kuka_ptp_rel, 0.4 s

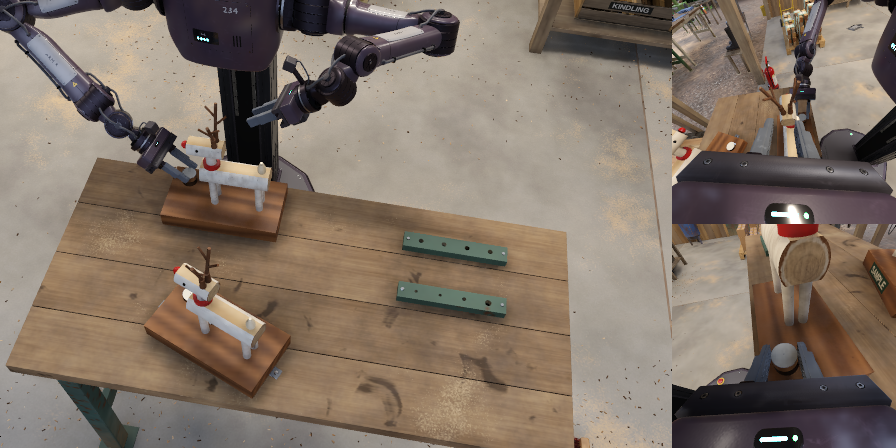R joints 71 69 -110 126 -13 7 -129, 361 -49 82, 15 83 -54, 98 -18 0, 37. L joints 120 85 -97 126 -51 47 -122, 396 148 375, 7 -83 -55, -96 8 -25, 29. Torso joints 740. Base. Camera 1422 414 1547, -55 -3 -83, -15 99 6

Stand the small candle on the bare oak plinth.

R: PTP_REL {A1 -1.94, A2 -1.44, A3 -0.64, A4 -2.40, A5 1.73, A6 0.46, A7 -1.67}
R: GRIP(33.0)
L: PTP_REL {A1 0.02, A2 0.06, A3 0.01, A4 0.06, A5 -0.01, A6 0.00, A7 0.00}
